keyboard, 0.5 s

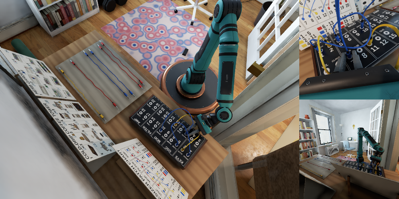R 287 1030 302, -78 54 -32, -39 -1 92, 21. Base. Camera 1113, 5 89 44, 100 -6 0

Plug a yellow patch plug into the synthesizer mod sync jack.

> d10 r7 w4 x2
